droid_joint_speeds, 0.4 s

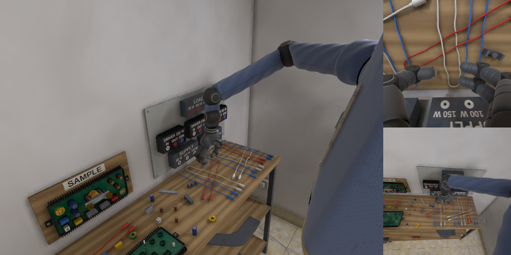R joints 91 48 -113 107 -65 -14 65, 736 -308 95, 14 -2 -99, 13 99 0, 43, tips 0 -34 159, 15 32 160, -15 32 160. Torso joints 835. Base. Camera 113 538 750, 60 -70 -40, -77 -63 -6

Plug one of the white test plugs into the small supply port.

[-0.09, 0.07, 0.01, -0.27, 0.16, 0.00, -0.29, 0.72, 0.000, 0.000, 0.000, 0.000, 0.000, 0.000, 0.000, 0.000, 0.000, 0.002, 0.000, 0.000, 0.000]
